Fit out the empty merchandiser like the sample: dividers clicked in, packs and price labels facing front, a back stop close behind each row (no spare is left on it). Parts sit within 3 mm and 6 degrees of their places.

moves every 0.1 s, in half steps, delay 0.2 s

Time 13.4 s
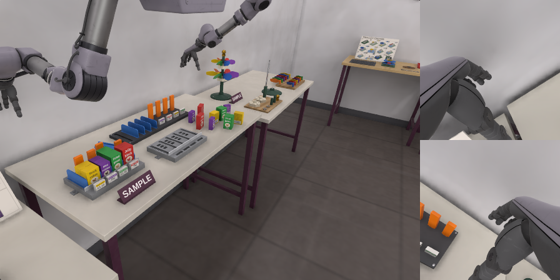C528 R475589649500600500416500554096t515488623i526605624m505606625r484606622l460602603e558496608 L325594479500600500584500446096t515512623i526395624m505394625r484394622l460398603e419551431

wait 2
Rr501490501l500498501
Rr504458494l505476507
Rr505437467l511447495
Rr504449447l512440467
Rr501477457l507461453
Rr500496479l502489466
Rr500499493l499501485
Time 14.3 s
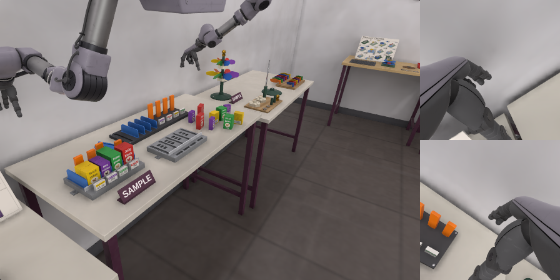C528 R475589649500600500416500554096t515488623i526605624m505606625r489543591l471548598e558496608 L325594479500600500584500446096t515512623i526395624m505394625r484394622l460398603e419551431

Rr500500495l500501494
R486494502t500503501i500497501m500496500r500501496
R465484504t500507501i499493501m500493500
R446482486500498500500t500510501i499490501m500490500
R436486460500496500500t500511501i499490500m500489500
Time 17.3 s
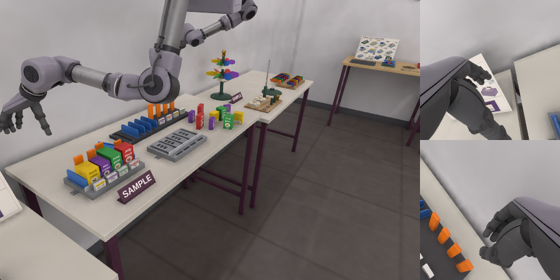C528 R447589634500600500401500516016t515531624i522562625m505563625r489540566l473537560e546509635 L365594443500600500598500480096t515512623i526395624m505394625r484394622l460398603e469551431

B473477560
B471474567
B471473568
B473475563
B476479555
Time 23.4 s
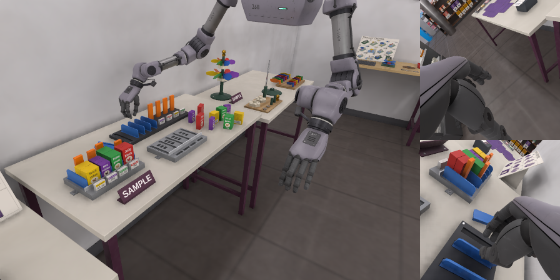C528 R411629558500600500446500416016t515531624i522562625m505563625r489540566l473537560e489556619 L566605410500600500566500575096t515512623i526395624m505394625r484394622l460398603e627562495

R476548500
R470556497
R474552502
R484548502
R494544500500500500500
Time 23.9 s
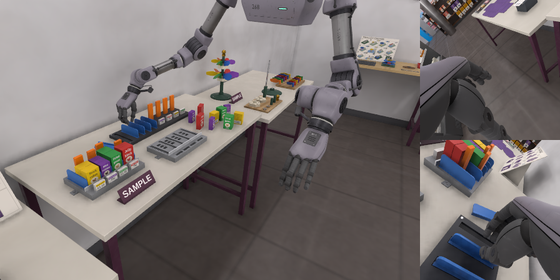C528 R406638558500600500446500416016t515531624i522562625m505563625r489540566l473537560e485557611 L566605410500600500566500575096t515512623i526395624m505394625r484394622l460398603e627562495

R500540500
R500534500
R500520500
hold
hold
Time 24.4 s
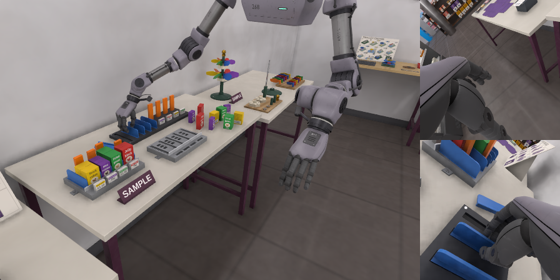C528 R405649558500600500446500416016t515531624i522562625m505563625r489540566l473537560e480556600 L566605410500600500566500575096t515512623i526395624m505394625r484394622l460398603e627562495

hold
Rt500503500i500496500m500497500
Rt500504500i500495500m500495500
Rt500504500i500495500m500495500
Rt500504500i499494500m500495500
Rt500504500i499495500m500495500
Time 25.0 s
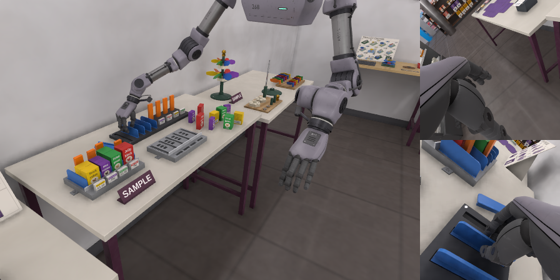C528 R404649558500600500446500416012t515533624i522559625m505560625r489540566l473537560e480555599 L566605410500600500566500575096t515512623i526395624m505394625r484394622l460398603e627562495

Ri499494500m500495500
Rt500504500m500495500
Rt501509497i500495498m500497498r500500499l500500499
Rt502520492i499491495m500493495r500500497l500500498
Rt504528487i499487493m500489493l500500497
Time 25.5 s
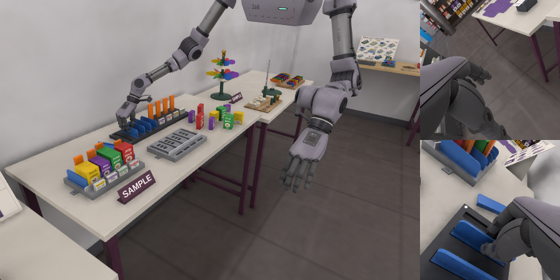C528 R404649558500600500446500416001t515537625i521553626m505553626r489540566l473537560e480555599 L566605410500600500566500575096t515512623i526395624m505394625r484394622l460398603e627562495

R500488500t504525488i499486493r500500497
R498464500t504525488i499484493m500487493r500500497l500500498
R514444502l500500498
R540430505502500498500r500500497l500500498
R576436507504500498500
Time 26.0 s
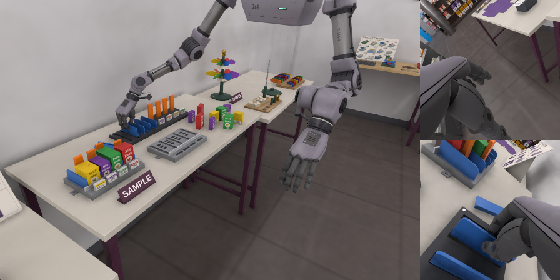C528 R404644558500600500446500416000t515540623i521553625m505553625r489540561l473537556e481556603 L566605410500600500566500575096t515512623i526395624m505394625r484394622l460398603e627562495

R600450508506500496500r500501497l500501498
R614470510508500496500
R616484510508500496500
R618492510508500494500r500501498l500501498
R618498510508500494500
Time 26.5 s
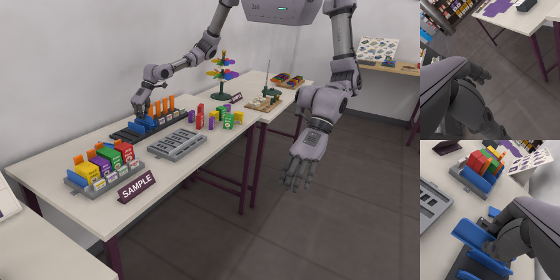C528 R427631561502600506446506416000t515540623i521553625m505553625r488541558l473538553e498559624 L566605410500600500566500575096t515512623i526395624m505394625r484394622l460398603e627562495

R620504510508500494500
R620510510508500496500
R618516510508500496500r500501500l500501499
R618524510508500494500
R600530510506500496500
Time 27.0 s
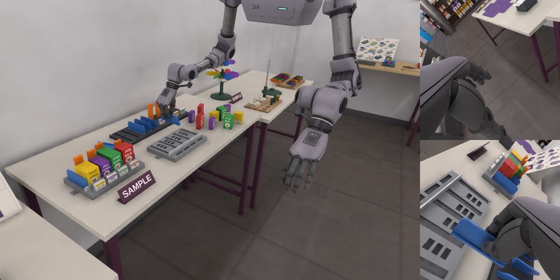C528 R456631563505599513446513417000t515540623i521553625m505553625r488542556l473539552e523560631 L566605410500600500566500575096t515512623i526395624m505394625r484394622l460398603e627562495

R570532505504500496500
R538526503
R514514500
R504504502
hold
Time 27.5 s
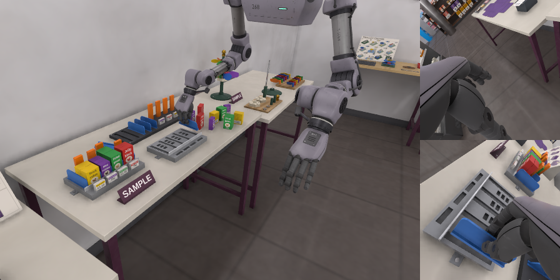C528 R478638565508598517447519418000t515540623i521553625m505553625r488543556l472540551e544560626 L566605410500600500566500575096t515512623i526395624m505394625r484394622l460398603e627562495

hold
R500510502498498502500
R502518502496498504500
R504522504496498504500
R502524504494496502500
R502524504494496502500
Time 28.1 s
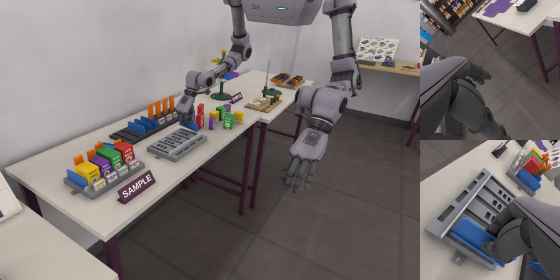C528 R479640566507598516447517417000t515540623i521553625m505553625r488543556l472540551e545560626 L566605410500600500566500575096t515512623i526395624m505394625r484394622l460398603e627562495

R502520502494498504500
R502516500
R502512500
R504508498
R508508498
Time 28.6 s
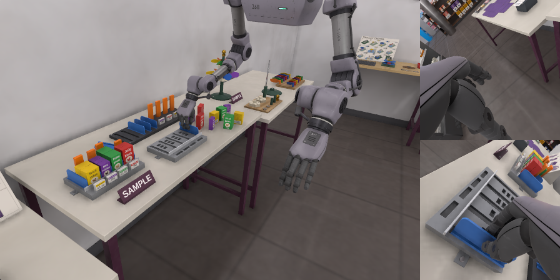C528 R479646566504599511449512415000t515540623i521553625m505553625r488543556l472540551e545560627 L566605410500600500566500575096t515512623i526395624m505394625r484394622l460398603e627562495

R508508500498500496500
R504508500496500494500t504524490i499483493m500488494
R502508500
R502508500496500500500
R506510504486500508500
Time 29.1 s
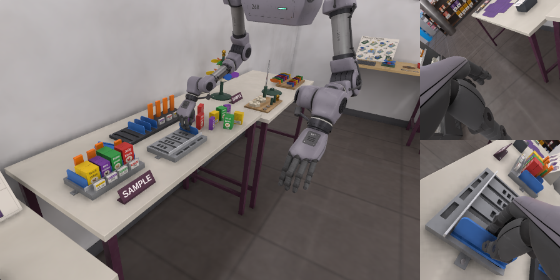C528 R479646565505599510449511415000t515540623i521553626m505553625r488543556l472540551e544560627 L565605410500600500566500575096t515512623i526395624m505394625r484394622l460398603e627562495

R510512510478500514500
R510514512480500512500
R508516512486502508500
Rt504525488i499485493m500488493
R506516506498500500500
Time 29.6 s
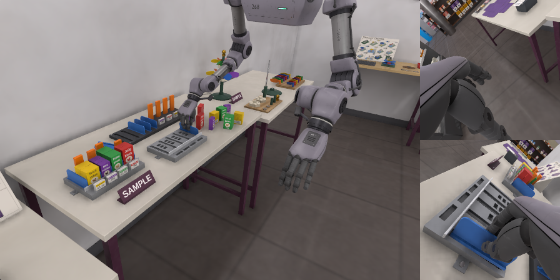C528 R479646565499600499449498414000t515540624i521553626m505553625r488543556l472540551e546557631 L565605410500600500566500575096t515512623i526395624m505394625r484394622l460398603e627562495

hold
R506514506
Rt502517493i499486495m500489495
Rt501506498i500494498m500496498
Rt500499501i500499500m500499500
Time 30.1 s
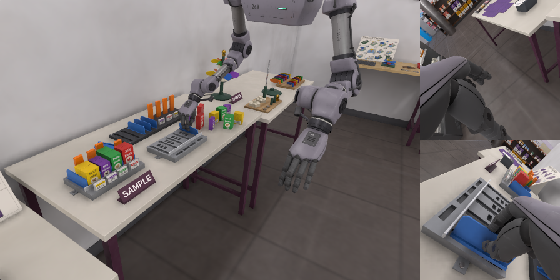C528 R479647565496600494449493415000t515542623i521556626m505554625r488543556l472540551e546557632 L565605410500600500566500575096t515512623i526395624m505394625r484394622l460398603e627562495

Rt500498500m500500499
Ri500498499m500500499
Rt500499500i500498499m500500499
Rt500497500i500500498m500502499
Rt500492501i500504498m500506499r500499503l500499502
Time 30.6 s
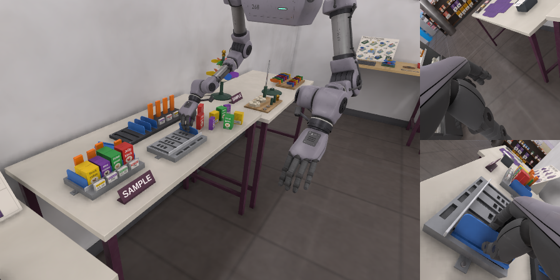C528 R480648566496600494448493415003t515540623i521559627m505556626r488543556l472540551e546557632 L565605410500600500566500575096t515512623i526395624m505394625r484394622l460398603e627562495

Rt500490501m500506500r500498506l501498505
Rt500494501r500497507l501498507
R500498500t500499501i500501501r500499506
R500492498506502496500r500500504l500500504
R500484498512504492500t500501500i500499500
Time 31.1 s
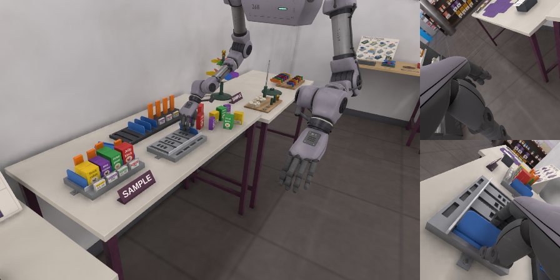C528 R480648566497600494449493415017t515531624i522563625m505562625r489541561l473538555e546557632 L566605410500600500566500575096t515512623i526395624m505394625r484394622l460398603e627562495

R498486498510504494500
Rr500500501
hold
hold
hold
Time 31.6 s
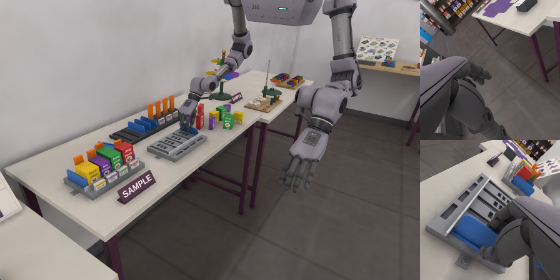C528 R480646567500600500447500415016t515532624i522563625m505563625r489541565l473538559e546557631 L566605410500600500566500575096t515512623i526395624m505394625r484394622l460398603e627562495

Rm500499500
Rt500504500i500496500m500496500
Rm500495500
Rt500504500i500495500m500495500
Rt500504500i500495500m500495500
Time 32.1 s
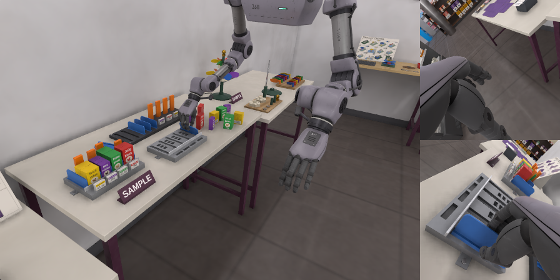C528 R480646567500600500447500415015t515532624i522562625m505561625r489540566l473538559e546557631 L566605410500600500566500575096t515512623i526395624m505394625r484394622l460398603e627562495

Rt500504500i500495500m500495500
Rt500504500i500495500m500495500
Rt500502500i499495500m500495500
Rt501508497i500496498m500497498r500500499
Rt502519492i499492496m500493495r500500497l500500498
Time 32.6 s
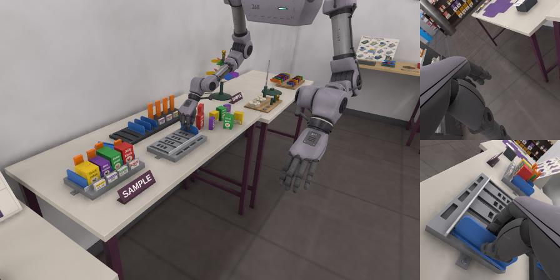C528 R480646567500600500447500415002t515538624i521555626m505554626r489540566l473538559e546557631 L566605410500600500566500575096t515512623i526395624m505394625r484394622l460398603e627562495

Rt504528487i499488494m500489493
Ri499487494r500500497l500500497
Ri499486494m500488493r500500497
Rl500500498
Rr500500497l500500498
